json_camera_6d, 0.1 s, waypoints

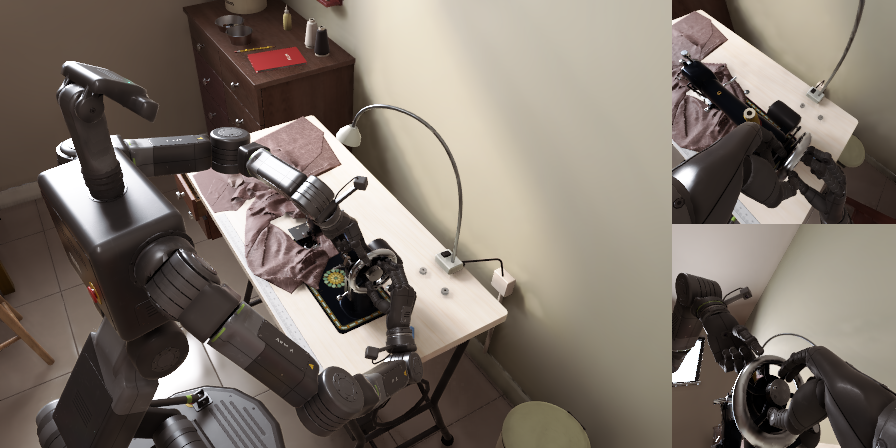R 97 123 1382, -49 -59 64, 51 -79 -33, 45, tips 15 16 125, 24 76 126, 6 76 125, -10 40 61, -22 39 55. L 69 76 1348, 51 84 18, -6 25 -97, 20, tips 16 -23 124, 15 -73 124, 6 -43 70, -10 -40 62, -22 -40 56. Base. Camera 1967, 0 -74 -67
{"right": {"position": [0.097, 0.123, 1.382], "rotation": [-0.705, -0.169, -0.689, 0.513, -0.792, -0.331], "gripper": 0.045, "thumb": [0.015, 0.016, 0.125], "index": [0.024, 0.076, 0.126], "middle": [0.006, 0.076, 0.125], "ring": [-0.010, 0.040, 0.061], "little": [-0.022, 0.039, 0.055]}, "left": {"position": [0.069, 0.076, 1.348], "rotation": [0.861, -0.477, -0.177, -0.063, 0.245, -0.967], "gripper": 0.020, "thumb": [0.016, -0.023, 0.124], "index": [0.015, -0.073, 0.124], "middle": [0.006, -0.043, 0.070], "ring": [-0.010, -0.040, 0.062], "little": [-0.022, -0.040, 0.056]}, "base": [0.000, 0.000, 0.000]}

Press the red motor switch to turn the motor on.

{"right": {"position": [0.101, 0.127, 1.376], "rotation": [-0.698, -0.177, -0.694, 0.522, -0.789, -0.324], "gripper": 0.045, "thumb": [0.015, 0.016, 0.125], "index": [0.024, 0.077, 0.126], "middle": [0.006, 0.077, 0.125], "ring": [-0.010, 0.041, 0.065], "little": [-0.021, 0.040, 0.058]}, "left": {"position": [0.065, 0.070, 1.347], "rotation": [0.860, -0.478, -0.176, -0.066, 0.237, -0.969], "gripper": 0.019, "thumb": [0.016, -0.023, 0.124], "index": [0.015, -0.071, 0.125], "middle": [0.007, -0.044, 0.074], "ring": [-0.010, -0.040, 0.065], "little": [-0.021, -0.040, 0.058]}, "base": [0.000, 0.000, 0.000]}
